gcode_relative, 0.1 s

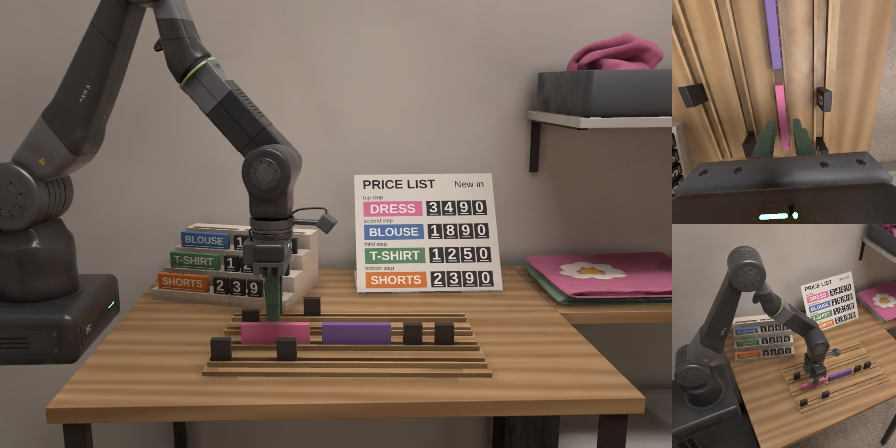R 497 -146 873, 0 1 -100, -6 -100 -1, 24. Base. Camera 572 -1167 1225, 2 98 -20, 100 -3 -1

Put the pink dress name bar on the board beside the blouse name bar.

G4 P0
